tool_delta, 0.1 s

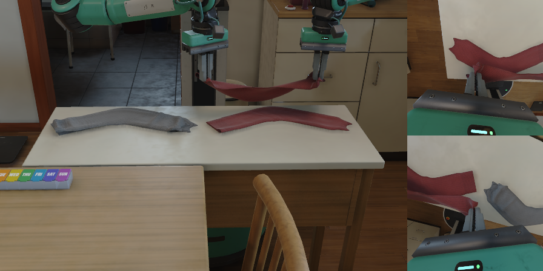R 7 447 1152, 1 100 1, -86 2 -50, 4. L 308 450 1170, -1 100 -1, -100 -1 9, 4. Base. Camera 1377, 0 48 88, 100 -1 0

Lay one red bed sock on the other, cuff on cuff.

R517475527500500500499 L499469526500500500502 B500500500
